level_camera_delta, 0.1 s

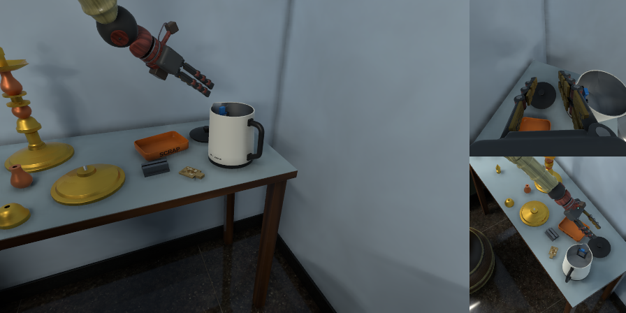R -102 198 761, 55 59 59, 74 -2 -67, 50. Camera 396, 2 51 86, 100 -4 0

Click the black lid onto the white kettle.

R485548516502500499500
